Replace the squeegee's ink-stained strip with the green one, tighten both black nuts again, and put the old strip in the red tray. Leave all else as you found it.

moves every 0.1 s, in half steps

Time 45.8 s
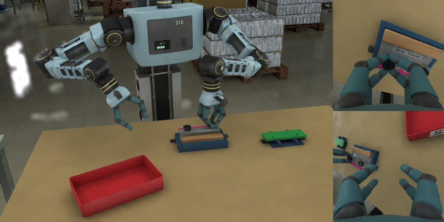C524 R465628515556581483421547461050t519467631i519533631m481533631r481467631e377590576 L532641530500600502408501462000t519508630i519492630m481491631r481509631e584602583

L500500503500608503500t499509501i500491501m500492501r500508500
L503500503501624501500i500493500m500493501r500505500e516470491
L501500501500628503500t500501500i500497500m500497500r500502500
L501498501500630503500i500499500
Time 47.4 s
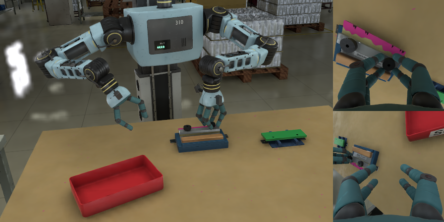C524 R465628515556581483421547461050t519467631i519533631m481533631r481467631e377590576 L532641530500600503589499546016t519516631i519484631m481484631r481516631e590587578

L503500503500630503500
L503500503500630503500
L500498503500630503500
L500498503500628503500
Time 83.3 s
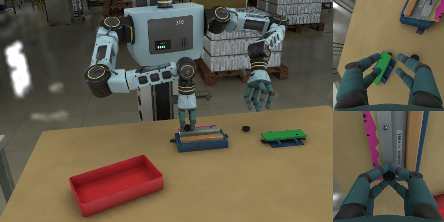C524 R509642528499600501515501401000t519496631i519509631m481507631r481495631e434595531 L577628535490578438451550571033t519524631i519476631m481476631r481524631e618576636

R499498501501364499500r500514493
R499498501501364499500
R499498501500364500500
R499498501500364500500
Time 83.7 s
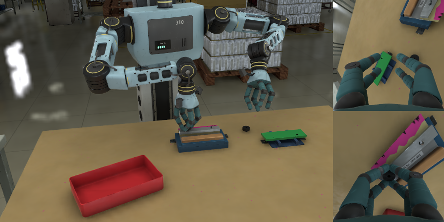C524 R509642528499600501583501444000t519495631i519508631m481507631r481495631e433590529 L576628535490578438451550571033t519524631i519476631m481476631r481524631e618576636

R499498501501366499500
R499498501501366499500e498476491
R499498501501364499500
R499498501500364500500
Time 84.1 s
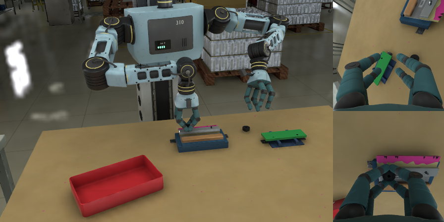C524 R509642528500600500597500523000t519495631i519508631m481507631r481495631e433587528 L577628535490578438451550571033t519524631i519476631m481476631r481524631e618576636

R499498501500364500500
R499498501500364500500
R497498503500364500500
R497498503501364499500
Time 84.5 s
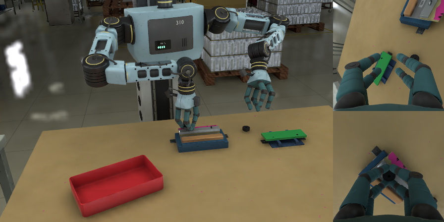C524 R510641527500600500549500587000t519495631i519508631m481507631r481495631e433584527 L577628535490578438451550571033t519524631i519476631m481476631r481524631e618576636

R497498503501364499500e500478494
R497498503500364500500
R497498503500364500500
R497498503500364500500
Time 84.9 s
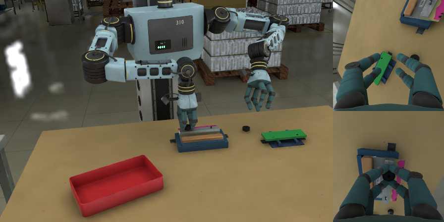C524 R510641528500600501469499595000t519495631i519508631m481506631r481495631e433580526 L577628535490578438451550571033t519524631i519476631m481476631r481524631e618576636

R497498503500364500500
R497498503501364499500
R497498503501364499500
R496498501501388499500
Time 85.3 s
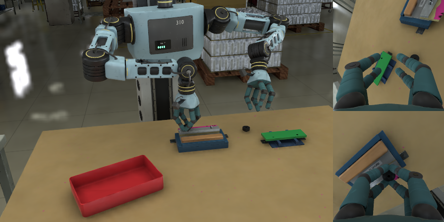C524 R510641528500600501409499542000t519495631i519508631m481506631r481495631e433579525 L577628535490578438451550571033t519524631i519476631m481476631r481524631e618576636

R496498501499432499500
hold
R499498501
R499498501500500500500
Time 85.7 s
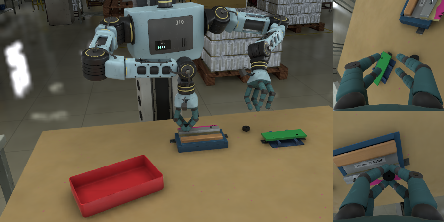C524 R509641528500600501401500513000t519495631i519508631m481506631r481495631e433578525 L577628535490578438451550571033t519524631i519476631m481476631r481524631e618576636

hold
R499498501500504500500t499506497i500489495m500489495r500512494e501494499
R499498501500512500500t499499499i500497498m500497498r500503498e501494499
R499498501500540500500t499491500i500505500m500506500r500493499
R499498501500580500500t499490500i500508500m500509500r500490500
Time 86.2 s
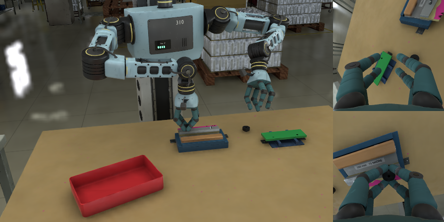C524 R509641528500600501402500522001t519492631i519509630m481508631r481493631e433577525 L577628535490578438451550571033t519524631i519476631m481476631r481524631e618576636

R499498501500614500500t500490500i500508500m500510500r500489500
R499498501499632501500i500508501m500509501r500489501
R497500503499636501500t500498501r500496501e500512503
R499500501500636500500t500501500i500501500m500501500
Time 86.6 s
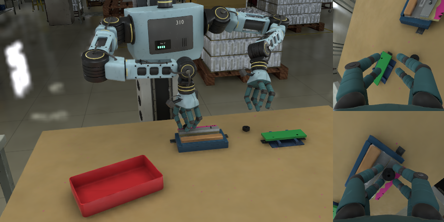C524 R509641528500600501442499581018t519482631i519517631m481518631r481482631e433580526 L577628535490578438451550571033t519524631i519476631m481476631r481524631e618576636

R499500501500636500500i500499500m500499500r500502500
R497500500501638501500t500501500m500498500
R497498500501638501500e500512503
R499500501500638500500
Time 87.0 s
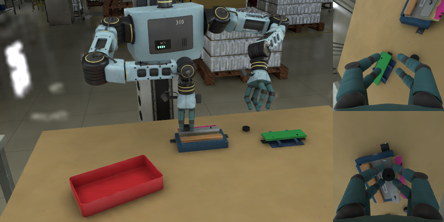C524 R509641528500600501521499598016t519484631i519516631m481516631r481484631e433583526 L577628535490578438451550571033t519524631i519476631m481476631r481524631e618576636

R499498501499638501500
R497500503499636501500
R497500503500636500500
R499500501500636500500e500518506
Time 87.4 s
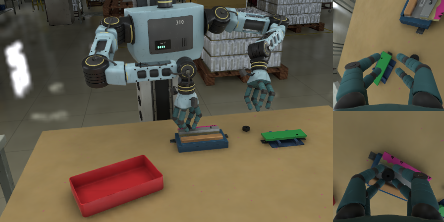C524 R509641528500600501587500550016t519484631i519516631m481516631r481484631e433586527 L577628535490578438451550571033t519524631i519476631m481476631r481524631e618576636

R499498501500638500500
R499498501500638500500
R499500501500638500500
R497500500500638500500e503516506
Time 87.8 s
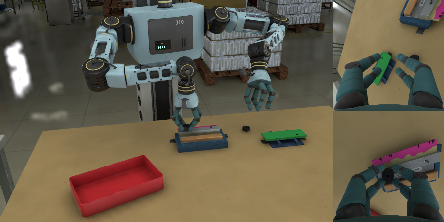C524 R510641528500600501595500469016t519484631i519516631m481516631r481484631e433589529 L577628535490578438451550571033t519524631i519476631m481476631r481524631e618576636

R499500501500636500500
R497498500499636501500
R497500503500636500500
R497500503500638500500
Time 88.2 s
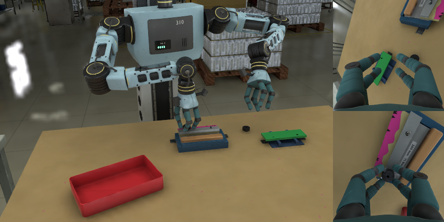C524 R509641528500600501541501409016t519484631i519516631m481516631r481484631e433592530 L577628535490578438451550571033t519524631i519476631m481476631r481524631e618576636

R497500503500638500500e504522510
R499498501499638501500
R499498501499638501500
R499500501500636500500
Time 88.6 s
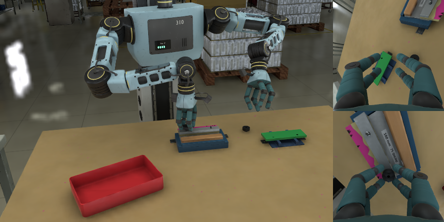C524 R509641528500600501459501409016t519484631i519516631m481516631r481484631e434597532 L577628535490578438451550571033t519524631i519476631m481476631r481524631e618576636

R499500501500636500500
R499500501500636500500e508524515
R499500501499612501500
R499500501499568501500
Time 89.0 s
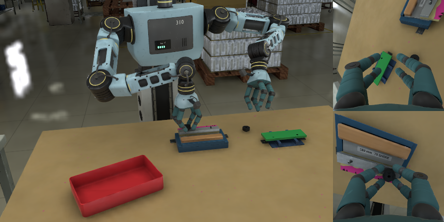C524 R509641528500600501406500466016t519484631i519516631m481516631r481484631e435601535 L577628535490578438451550571033t519524631i519476631m481476631r481524631e618576636

hold
hold
hold
R496498501500500500500
hold
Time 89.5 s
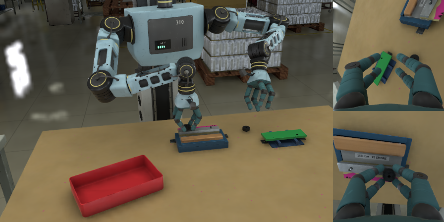C524 R509641528500600501403500478016t519484631i519516631m481516631r481484631e435602535 L577628535490578438451550571033t519524631i519476631m481476631r481524631e618576636

Rt500505500i500496500m500495500r500505500
R499500501500498500500
R499500501500496500500t500505500i500496500m500495500r500505500
R499500501500492500500t500505500i500496500m500495500r500506500
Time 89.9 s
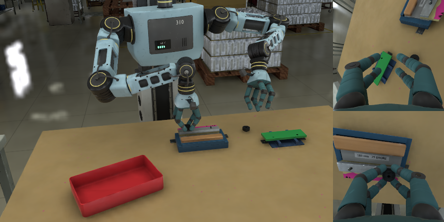C524 R509641528500600501403500476007t519489631i519512631m481512631r481489631e435602535 L577628535490578438451550571033t519524631i519476631m481476631r481524631e618576636

R499498501500486500500t500505500i500496500m500495500r500505500
R499498501500480500500t500506500i500495500m500500499r500506500
R499498501500456500500t500500499i500495500m500501499
R499500501501418499500t500499499i500494500
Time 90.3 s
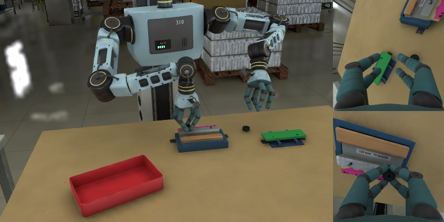C524 R510641528499600501409500459001t519492631i519510632m481511631r481492632e435601535 L577628535490578438451550571033t519524631i519476631m481476631r481524631e618576636

R497500500501386499500t500503499i500497499m500498499r500504498
R497498500501370499500t500507498i500494497m500492498r500508496
R499498501500366497500t500510497i500489494m500488496r500513494e495468483
R499498501500364497500t500510496i500486493m500487495r500515493
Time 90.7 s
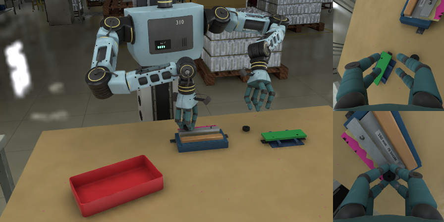C524 R510641528500600501464501407000t519495631i519509631m481509631r481494631e434597532 L577628535490578438451550571033t519524631i519476631m481476631r481524631e618576636

R499498501500364497500
R499498501500364500500
R499498501500364500500
R499498501500364500500
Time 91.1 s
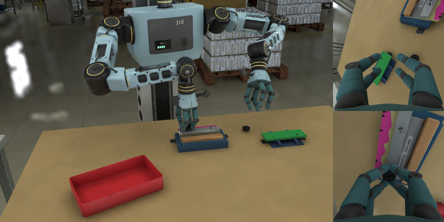C524 R509641528499600500544501410000t519496631i519508631m481509631r481495631e434593530 L576628535490578438451550571033t519524631i519476631m481476631r481524631e618576636

R499498501501364499500
R499498501501364499500e498472489
R499498501501364499500
R499498501500364500500
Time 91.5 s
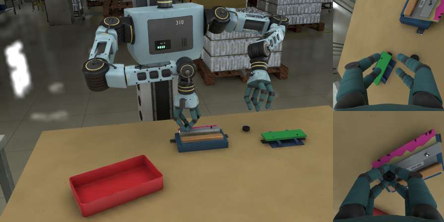C524 R509641528500600501596500472000t519496631i519508631m481508631r481495631e433588528 L576628535490578438451550571033t519524631i519476631m481476631r481524631e618576636

R499498501500364500500
R499498501500364500500
R499498501501364499500
R499498501501364499500
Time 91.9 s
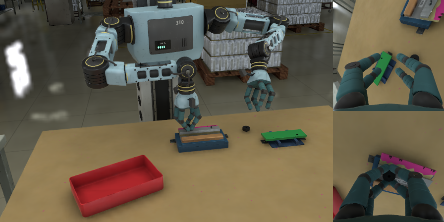C524 R509641528500600501586500552000t519496631i519508631m481508631r481495631e433585527 L577628535490578438451550571033t519524631i519476631m481476631r481524631e618576636

R499498501501364499500
R499498501500364500500e502476493
R498498504499364499500
R497498503499364499500
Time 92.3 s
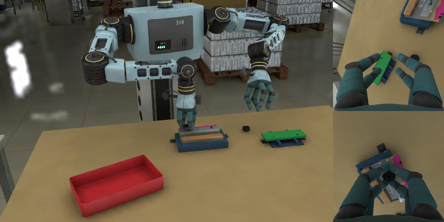C524 R510641527500600500520500598000t519496631i519508631m481508630r481495631e433582526 L577628535490578438451550571033t519524631i519476631m481476631r481524631e618576636

R497498503500364500500
R497498503500364500500
R497498503500364500500
R497498503501364499500
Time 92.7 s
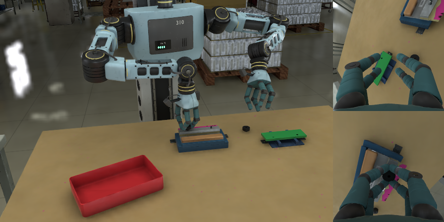C524 R510641527500600501441499581000t519496631i519508631m481508630r481495631e433580526 L577628535490578438451550571033t519524631i519476631m481476631r481524631e618576636

R497498503500364500500
R497498503500364500500e502482496
R497498503500388500500
R497498503500432500500
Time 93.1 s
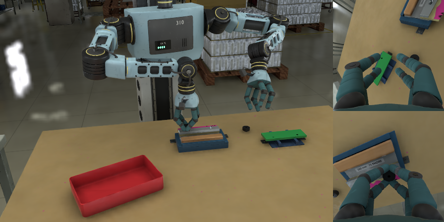C524 R510641528499600501402499519000t519496631i519508631m481508630r481495631e434577525 L577628535490578438451550571033t519524631i519476631m481476631r481524631e618577636

hold
Rt499507497i500489495m500490496r500512494
Rt499505498i500491496m500492497r500510496
hold
R499498501500504500500t499504498i500492497m500494497r500508496
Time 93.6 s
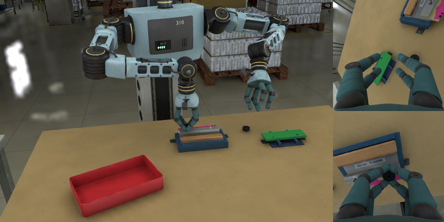C524 R510641528499600501401499513000t519495631i519508631m481509631r481494632e434577525 L577628535490578438451550571033t519524631i519476631m481476631r481524631e618577636

R499498501500512500500t499498499i500498498m500499498r500501497
R497498503500538500500t499491500i500505500m500505500r500493499
R497498503499576499500t500490500i500507500m500507500r500490500
R499498501499608499500t500491501i500508501m500507501r500490501
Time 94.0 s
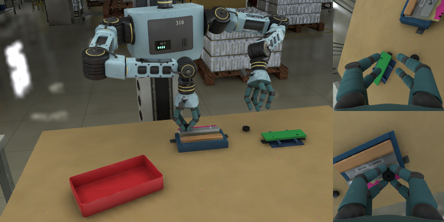C524 R509641528500600501406499533007t519488631i519511631m481513631r481489631e433578525 L577628535490578438451550571033t519524631i519476631m481476631r481524631e618577636

R499498501500624500500t500495500i500508500m500504500
R497500500499628501500t500499500i500504500m500501500r500497500e501508501
R497500500499630501500i500501500r500500499
R499500501499630501500i500499500r500501500
